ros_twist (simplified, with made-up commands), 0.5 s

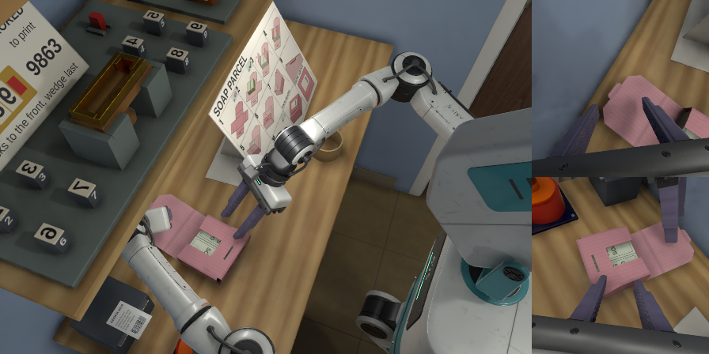R 550 5 61, 34 44 -83, 84 -54 6, 50. L 729 84 61, 32 -44 -84, -76 -65 5, 79. Base. Camera 262 387 980, 26 -48 -84, -89 -46 -1

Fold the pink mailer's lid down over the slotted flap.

right_twist: {linear: {x: 0.000, y: 0.000, z: 0.000}, angular: {x: 0.00, y: 0.00, z: 0.00}}
right_gripper: {position: 0.050}
left_twist: {linear: {x: 0.008, y: -0.001, z: -0.029}, angular: {x: 0.00, y: 0.00, z: 0.00}}
left_gripper: {position: 0.079}
cmd_vel: {linear: {x: 0.000, y: 0.000}, angular: {z: 0.000}}
